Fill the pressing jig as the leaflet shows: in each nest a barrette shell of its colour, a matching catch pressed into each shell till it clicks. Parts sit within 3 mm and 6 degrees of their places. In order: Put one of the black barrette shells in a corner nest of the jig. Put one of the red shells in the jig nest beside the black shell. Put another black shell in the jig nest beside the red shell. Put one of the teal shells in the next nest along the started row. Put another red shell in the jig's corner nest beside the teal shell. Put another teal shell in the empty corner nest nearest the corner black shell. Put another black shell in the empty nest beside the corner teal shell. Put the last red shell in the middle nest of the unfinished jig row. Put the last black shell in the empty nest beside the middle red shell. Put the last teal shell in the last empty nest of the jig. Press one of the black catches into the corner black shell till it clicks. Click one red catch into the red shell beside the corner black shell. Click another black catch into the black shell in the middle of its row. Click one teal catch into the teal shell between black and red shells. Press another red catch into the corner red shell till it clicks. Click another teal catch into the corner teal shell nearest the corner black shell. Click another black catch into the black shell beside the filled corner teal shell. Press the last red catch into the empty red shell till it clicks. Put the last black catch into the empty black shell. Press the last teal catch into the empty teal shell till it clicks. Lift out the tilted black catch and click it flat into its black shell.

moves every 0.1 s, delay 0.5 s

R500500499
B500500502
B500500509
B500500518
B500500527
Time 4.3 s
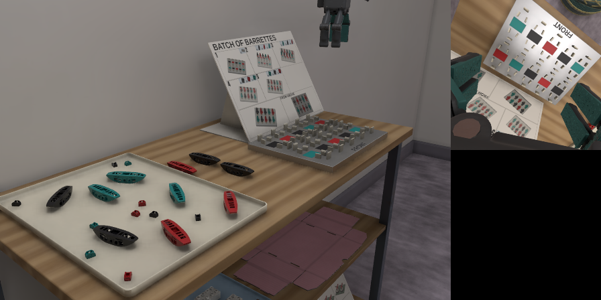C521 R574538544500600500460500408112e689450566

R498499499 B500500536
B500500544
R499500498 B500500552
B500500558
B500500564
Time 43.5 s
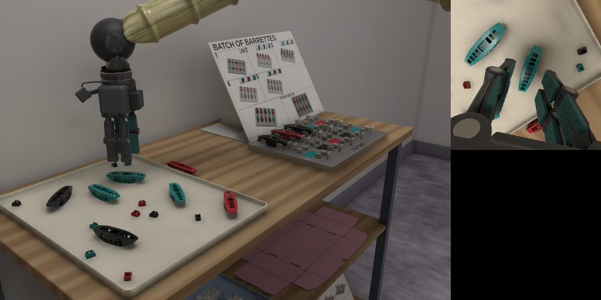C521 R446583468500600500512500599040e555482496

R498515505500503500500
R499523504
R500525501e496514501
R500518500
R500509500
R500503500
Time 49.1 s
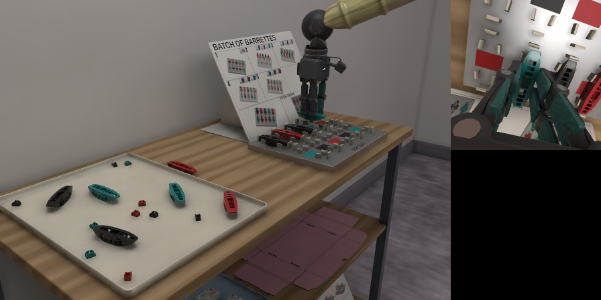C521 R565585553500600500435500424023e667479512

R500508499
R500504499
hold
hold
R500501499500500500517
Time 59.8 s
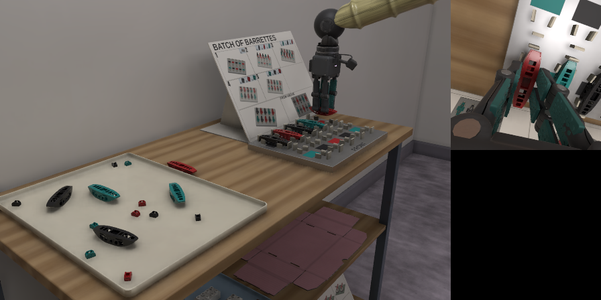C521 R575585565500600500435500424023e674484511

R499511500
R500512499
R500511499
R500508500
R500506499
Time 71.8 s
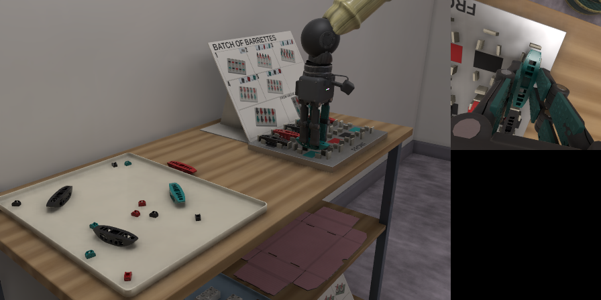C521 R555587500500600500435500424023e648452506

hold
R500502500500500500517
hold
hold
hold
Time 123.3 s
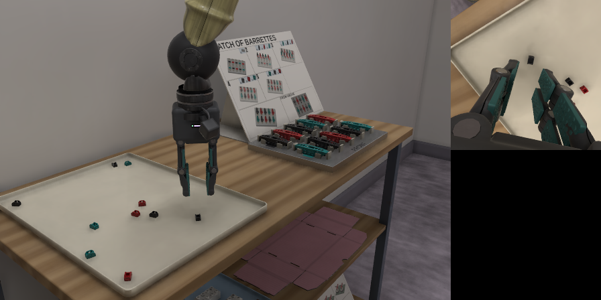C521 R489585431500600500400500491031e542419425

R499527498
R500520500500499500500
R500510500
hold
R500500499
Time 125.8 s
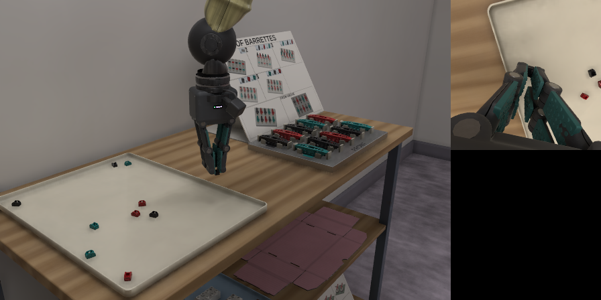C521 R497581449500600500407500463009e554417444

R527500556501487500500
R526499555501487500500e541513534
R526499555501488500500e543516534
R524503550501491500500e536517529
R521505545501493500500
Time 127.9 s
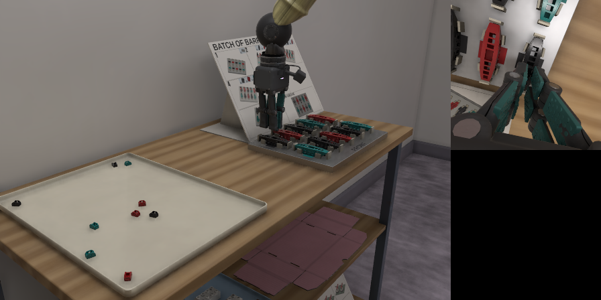C521 R531584520500600500435500424009e603433493

R498511499
R499512499
R500508499
R500505499
R500503499
R500503500
R500503500
hold
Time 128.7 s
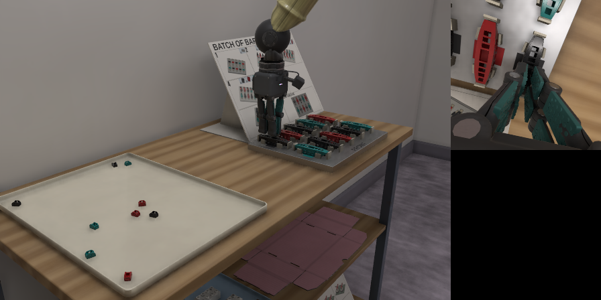C521 R531588520500600500435500424009e600435494

hold
hold
R500500499500500500510
R500500499500500500506
hold
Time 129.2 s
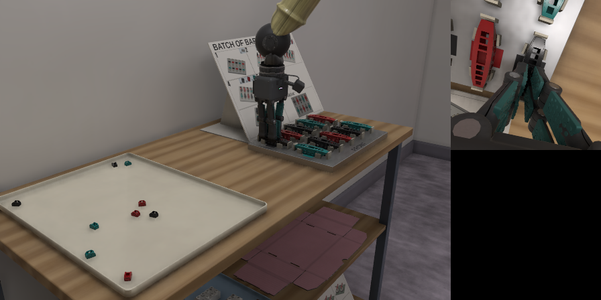C521 R531590520500600500435500424009e599436494

R500500500
hold
R500497500
R500494500
R500494499
hold
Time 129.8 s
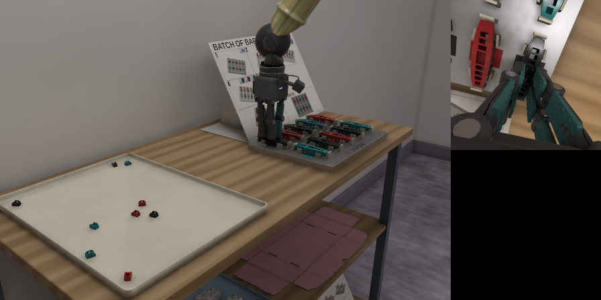C521 R531590520500600500435500424015e599436494

hold
hold
R500500500500500500485
hold
hold
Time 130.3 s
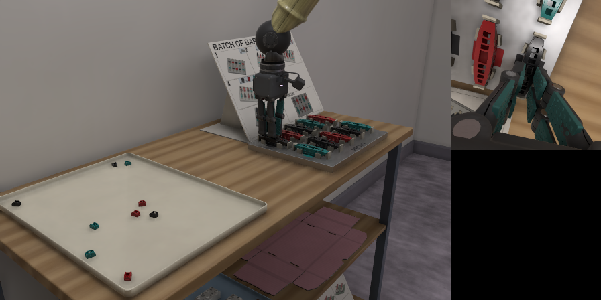C521 R531589520500600500435500424015e600435494

hold
R500501500
R500503500
R500508500e498506504
R499513500e495509505
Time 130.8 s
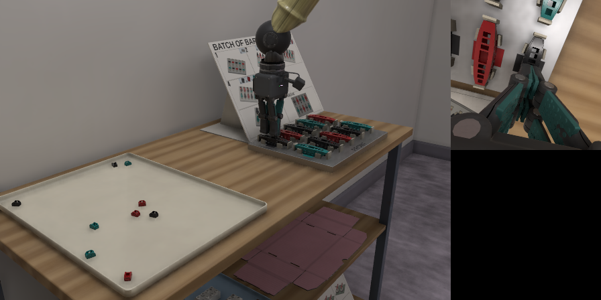C521 R531589520500600500435500424000e600435494

R499515499
R500515500
hold
hold
R500507500
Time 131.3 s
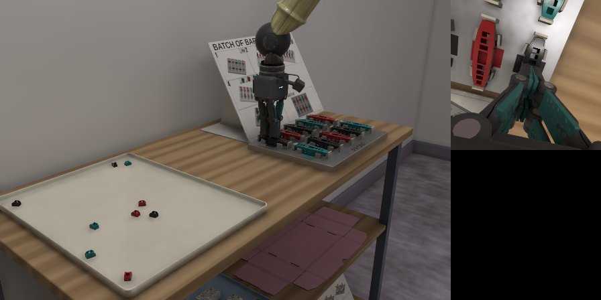C521 R531590520500600500435500424000e600436495

R500500500
R500491499
R499484498
R493482491500497500500
R486486483500493500500e498493495
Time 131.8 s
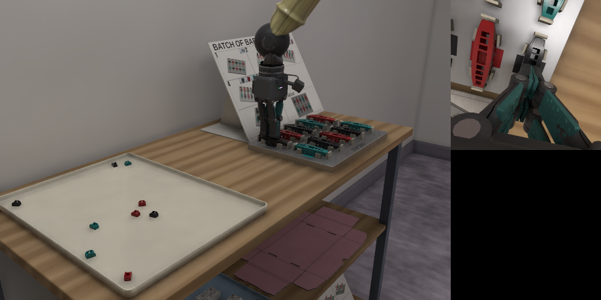C521 R531590520501600500435500424000e599437495

R475489474500488500500e489495493
R467492465500484500500e480496491
R462495458500483500500e472498489
R459498455500483500500e468500489
R459500454500483500500e466503489
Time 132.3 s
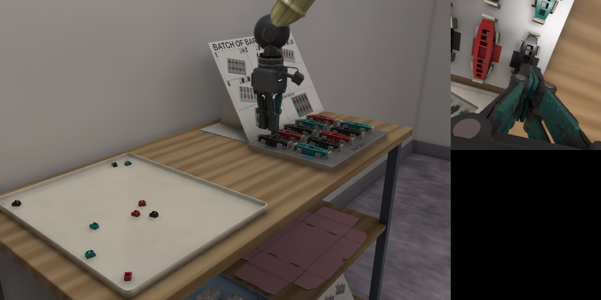C521 R530585519500600500437500423000e601433493

R459500455500483500500e467504488
R458500454500483500500e466506487
R457500454500483500500
R458500454499484500500
R458500455499484501500
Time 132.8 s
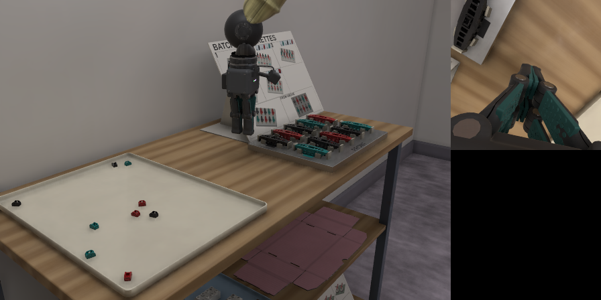C521 R510581497500600500463500407000e589432487

R459500455499483501500e468510487
R459500455500483501500e469512487
R459500456500483500500e468513485
R459501456500484500500e468514483
R462504459500487501500
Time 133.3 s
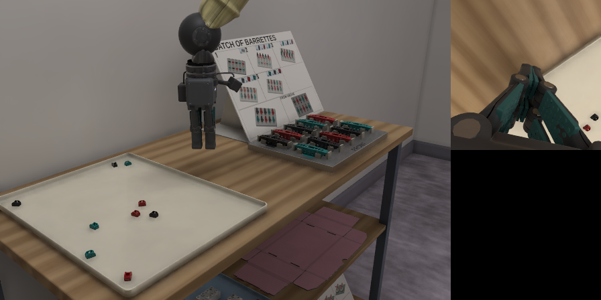C521 R487581473501600500494500400000e570434479

R467509463499491501500
R475509472499495501500
R483508482
R492504491
hold
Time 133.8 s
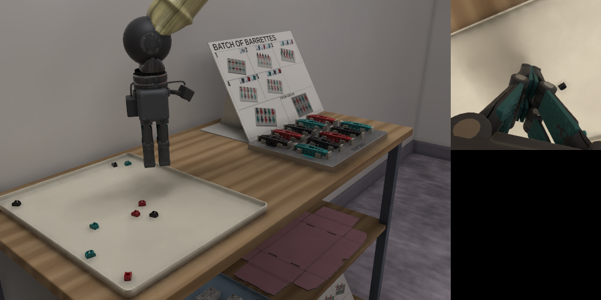C521 R467581451501600500522500403000e551440470

R500500501500500500500
hold
hold
R503507504500504500521
R505515507500508500500e497506502
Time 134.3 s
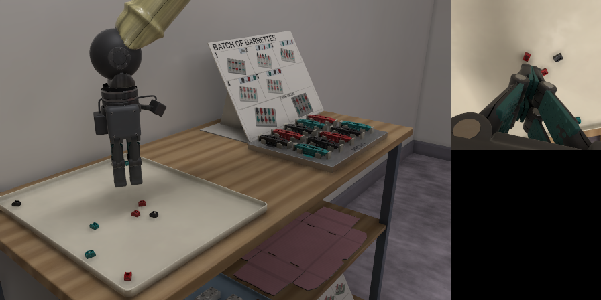C521 R455586437500600500531500405000e540446463

R504523506500506500500e494511502
R502526503e491514501
R501520500
R500510499
R500503500
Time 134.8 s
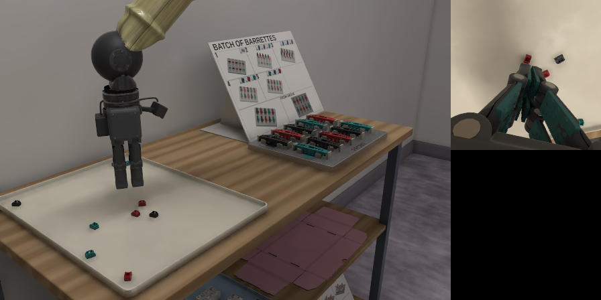C521 R456588439500600500527500404010e540446463

R500501500
R499500499
hold
R500499500500500500479
hold
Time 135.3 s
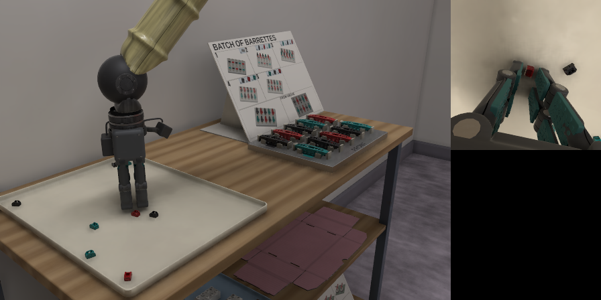C521 R456597440500600500524500403021e536452463

R500500500
hold
R500499499
R500490500
R502479501
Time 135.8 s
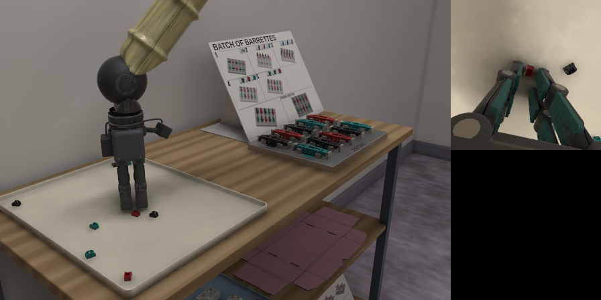C521 R456597440500600500524500403018e536452463

R508472507500503500500
R516471515500506500500e524478509
R525475527500510500500e531478515
R533481536500513500500e534479517
R538490541500513500500e534483519
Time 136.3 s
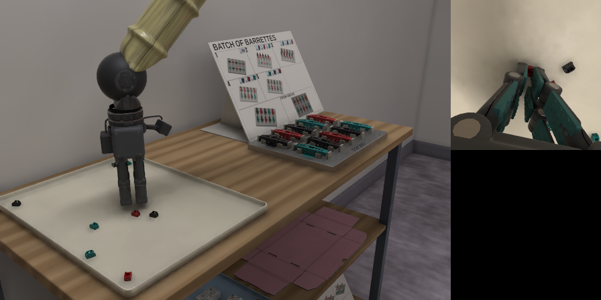C521 R456594440500600500524500403009e537451463

R540496543500513499500e534487519
R541500544500514499500e533490518
R542500544500514499500e533490517
R542499544500514500500e534491517
R542499544500514500500e534493516
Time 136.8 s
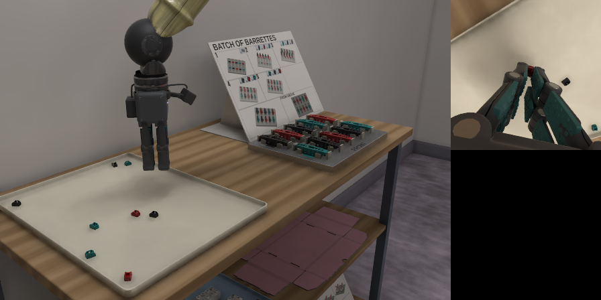C521 R468582453499600500507500400009e551440468

R542500545501514499500e535494516
R541500545501514499500
R541500544500514499500
R541500544500514500500
R541499545501514500500e535499513
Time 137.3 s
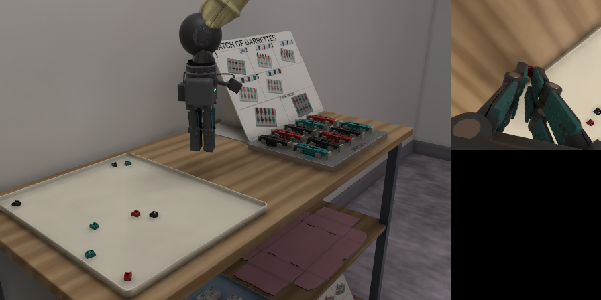C521 R491581477499600499482499402009e569434479

R541499545501513499500
R540499545500513499500
R539500544500513500500e533504512
R537503541501511500500e529506511
R533505537501508499500e524508510
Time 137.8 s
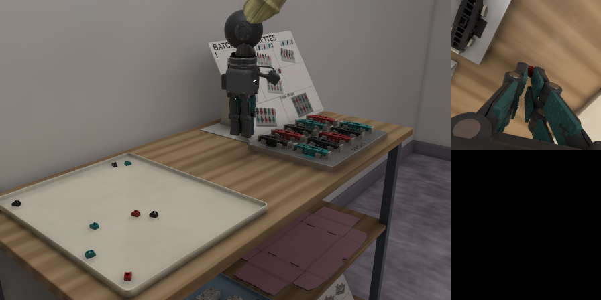C521 R514582501499600499456499410009e589431487

R524506528501504499500
R515505519
R509503510
R503501502500500500500
R500499499
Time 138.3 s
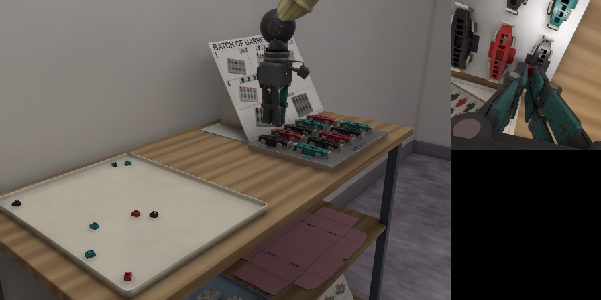C521 R535582525499600500437499422009e608434495

hold
R499499499
R499500499
R499500499
R499500499
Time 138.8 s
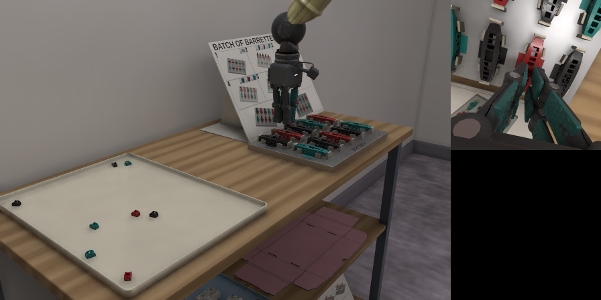C521 R542585532500600500435500424009e614436497

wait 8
R500499500
hold
hold
hold
R500505499
R500510499
R500511500
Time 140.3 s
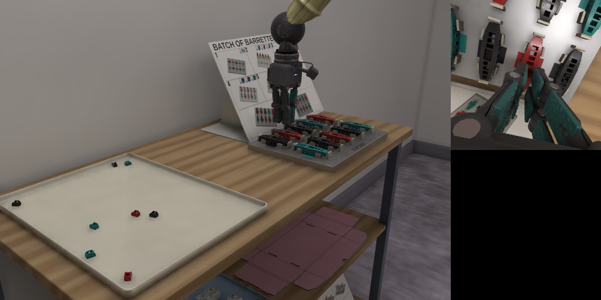C521 R541584532500600500435500424009e614436497

R500508500
R500505499
R500503499
R499503500
R500504500
hold
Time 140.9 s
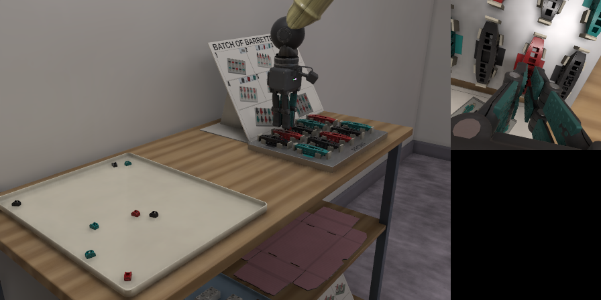C521 R541588532500600500435500424009e612438498

R500504500
hold
hold
R499502500
R499501500
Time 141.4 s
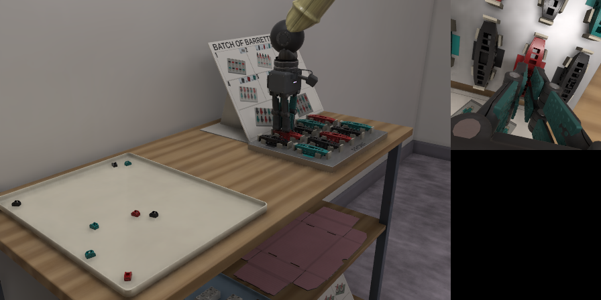C521 R541589532500600500435500424009e611439499

R499500500
hold
R500501499
R501500498
hold
R501499500
hold
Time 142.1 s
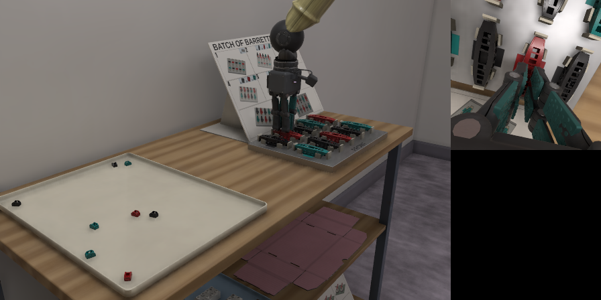C521 R541589532500600500435500424009e611439499

R500500501
hold
R499500500
hold
R499500500
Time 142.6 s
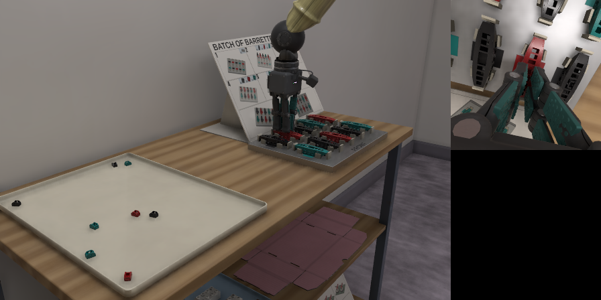C521 R541590532500600500435500424009e611439499

R499501499
R500502499
hold
hold
hold
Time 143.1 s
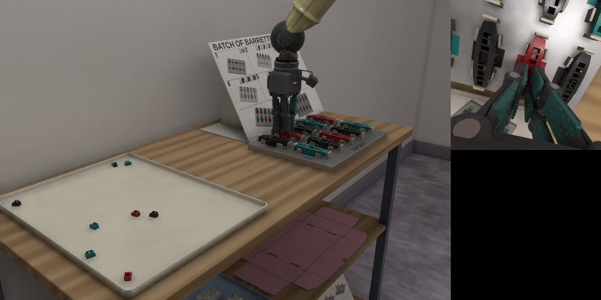C521 R541590532500600500435500424009e611439499

hold
R500500499500500500510
R500500499500500500506
hold
hold
R500498500
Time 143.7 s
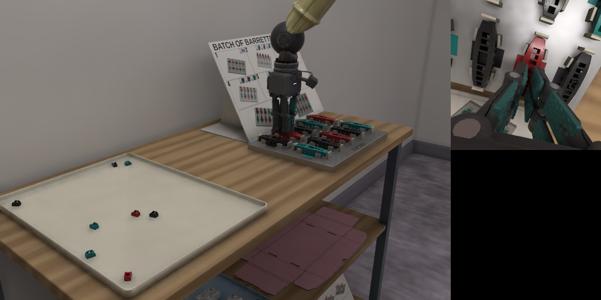C521 R541590532500600500435500424009e611439499

R500494500
R500493499
hold
hold
hold
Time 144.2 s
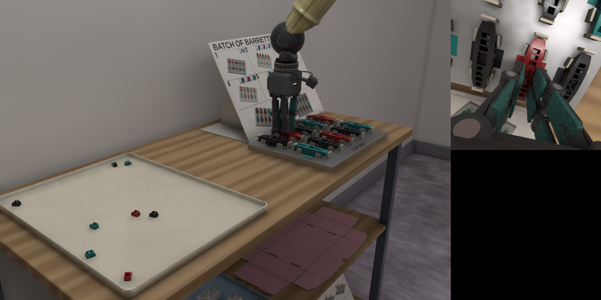C521 R541590532500600500435500424015e611439499

hold
hold
R500499500500500500485
Re502501502
hold
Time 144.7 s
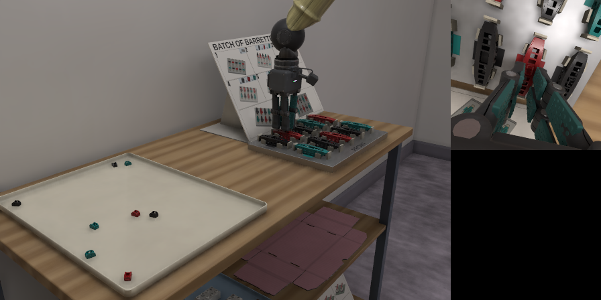C521 R541589532500600500435500424015e612438498

R500500499
R499501499
R499503499
R500507500
R500513500
R500514500
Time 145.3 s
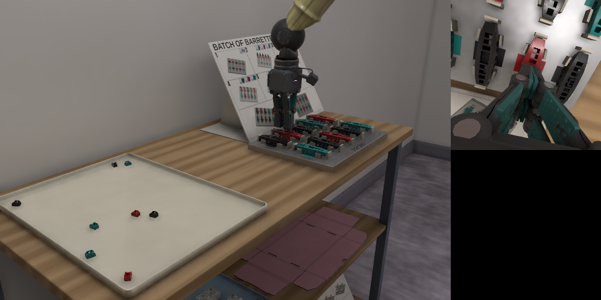C521 R541588532500600500435500424000e612438499

R500514500
hold
hold
hold
R501506500
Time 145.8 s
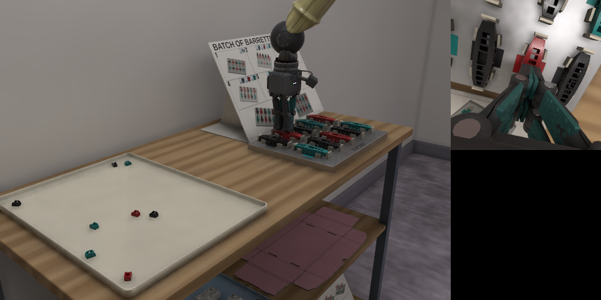C521 R541590532500600500435500424000e611439499

R501499500e505498499
R501491500e508495497
R499483498501499500500e508492495
R494481490501491500500e506491495
R488486480500481500500e504494497
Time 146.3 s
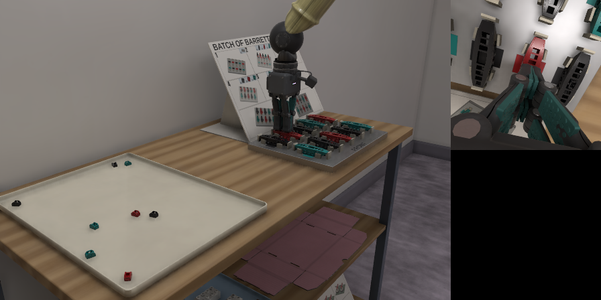C521 R541590532501600499436500423000e610440500

R481490469500470500500e500497498
R475493460500461499500e495500500
R470495452500457499500e489502500
R467498448500456500500e483504500
R466500447500457500500e480506501
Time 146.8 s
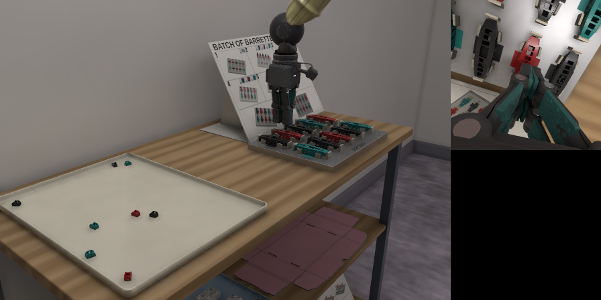C521 R540584529500600500443500418000e614437498

R467500447499457500500
R467500448499457500500
R466500448500457500500
R466500447500457500500e470510498
R466500446499457500500
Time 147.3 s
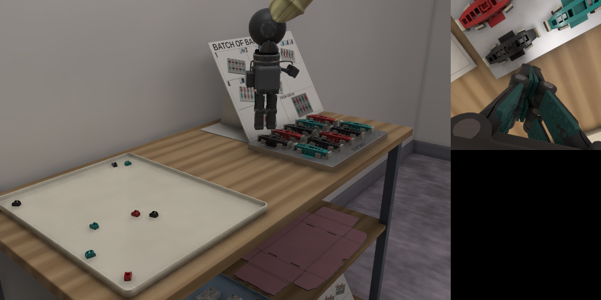C521 R524581506500600501514501401000e609436497

R468501449499458501500
R467501448499457501500e466512494
R467500447499457500500e465514493
R466500447499456500500e462515491
R467500448500457500500e462515489
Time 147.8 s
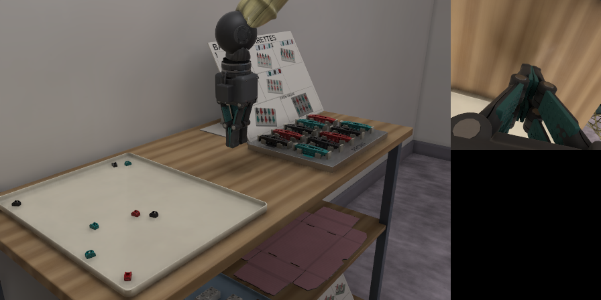C521 R508581480501600501577500437000e593440495

R467501448500457501500
R470505453499457500500
R473508457499458500500e466521489
R479509468499471501500e473518491
R486508478500485501500e481511492
